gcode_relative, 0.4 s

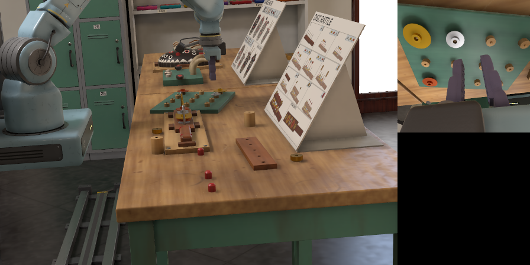R 543 272 85, 0 0 -100, 0 -100 0, 21. Base. Camera 392 -1677 405, 5 97 -25, 100 -7 -6

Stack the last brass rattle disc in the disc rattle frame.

G91 G1 X22.7 Y70.0 Z-18.2
